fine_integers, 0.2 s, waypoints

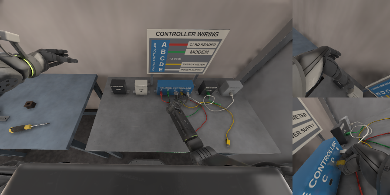R 594 -250 48, 92 1 -40, -4 -99 -12, 1, tips 6 33 102, 12 55 106, 6 38 53, -9 36 47, -18 35 43. L 465 293 433, 62 -64 -45, -67 -73 11, 81, tips 13 10 103, 18 -89 104, 3 -89 105, -11 -90 102, -24 -88 86. Base. Camera 121 2 664, 57 1 -82, 2 -100 0
59449,-25046,4813,-25573,1534,-16768,91,647,3261,10205,1246,5464,10577,563,3761,5307,-876,3628,4722,-1827,3487,4315,46515,29346,43255,22021,-7735,12948,8060,1265,1030,10332,1775,-8899,10427,330,-8948,10526,-1057,-9013,10209,-2365,-8787,8575,0,0,0

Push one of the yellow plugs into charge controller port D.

60517,-24859,5023,-25476,1412,-16858,0,1699,6342,8449,2083,1596,8344,560,3763,5299,-905,3571,4682,-1782,3409,4379,46668,29378,43184,22030,-7726,12926,8060,1264,1029,10332,1775,-8898,10428,330,-8947,10526,-1057,-9014,10208,-2365,-8786,8575,-1,1,2
